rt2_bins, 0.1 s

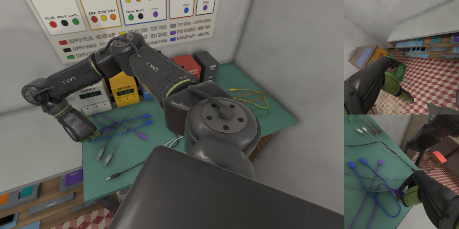R 448 -273 64, 5 -26 -97, -93 33 -14, 4, tips 16 33 124, 16 59 126, 7 44 66, -10 42 59, -21 41 53. L 332 327 258, 0 0 -100, -100 0 0, 96, tips 15 12 123, 21 -106 124, 4 -106 125, -13 -107 122, -28 -104 102. Base. Head -67 50. Camera 53 -70 575, 25 -60 -76, -92 -39 0

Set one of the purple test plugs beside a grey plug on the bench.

0 135 125 127 127 136 111 255 128 128 128 128 128 128 128 128 128 128 128 128 128 128 128 128 128 128 128 128 128 0 128 128 128 128 128 128 128 128 128 128 128 128 128 128 128 128 128 128 128 128
